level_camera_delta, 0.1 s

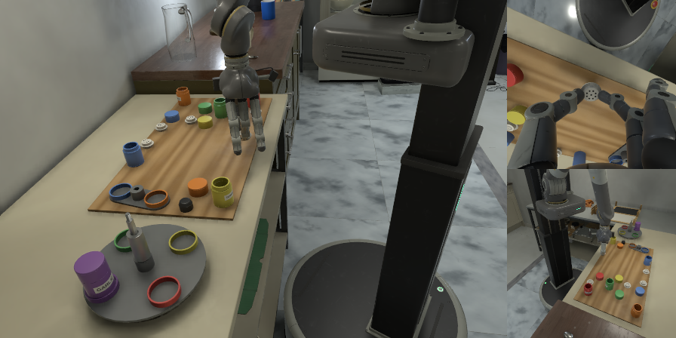R -63 453 863, -1 100 0, 17 0 -99, 23, tips 0 -25 175, 30 106 171, 0 22 177, -30 107 170. Base. Camera 533, -4 56 83, 100 8 0

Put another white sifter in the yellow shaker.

R490485454500500500485t500510497i500503498m500483494r500492505 B500500500
